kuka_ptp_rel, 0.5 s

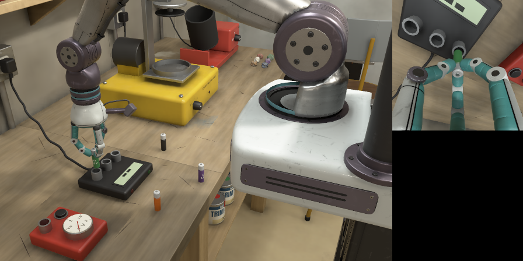R joints -2 63 84 33 -88, 489 17 96, 0 0 -100, 0 100 0, 8, tips 0 -10 122, 9 5 121, -10 6 122. Torso joints 817. Camera 2 610 566, 33 -80 -49, -92 -38 0

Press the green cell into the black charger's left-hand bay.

PTP_REL {A1 -0.27, A2 1.40, A3 -1.13, A4 -0.27, A5 0.27}
GRIP(0.0)
SET_index({index_x 0.0, index_y 1.0, index_z -0.7})
